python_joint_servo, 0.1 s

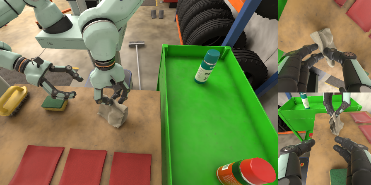R joints 41 88 77 116 110 -51 -91, 520 110 897, 2 82 -57, 99 -8 -8, 60, tips 0 -42 177, 15 41 178, -15 41 178. L joints 44 41 52 108 136 -68 8, 586 293 896, 10 -4 -99, 63 -77 10, 4, tips 0 8 174, 15 -29 178, -15 -9 175. Torso joints 491. Camera 872 433 1345, -60 -6 -80, -8 100 -2
right.servo_j([0.719, 1.543, 1.346, 2.019, 1.928, -0.896, -1.582])
right.gripper.move(0.060)
right.move_thumb(0.000, -0.042, 0.177)
right.move_index(0.015, 0.041, 0.178)
right.move_middle(-0.015, 0.041, 0.178)
left.servo_j([0.762, 0.709, 0.916, 1.881, 2.377, -1.181, 0.139])
left.gripper.move(0.004)
left.move_thumb(0.000, 0.008, 0.174)
left.move_index(0.015, -0.029, 0.178)
left.move_middle(-0.015, -0.009, 0.175)
torso.move(0.491)

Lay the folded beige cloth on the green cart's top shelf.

right.servo_j([0.719, 1.543, 1.345, 2.019, 1.927, -0.896, -1.581])
right.move_middle(-0.015, 0.041, 0.179)
left.servo_j([0.768, 0.690, 0.953, 1.859, 2.404, -1.188, 0.079])
left.gripper.move(0.000)
left.move_thumb(0.000, 0.002, 0.171)
left.move_middle(-0.015, 0.004, 0.167)
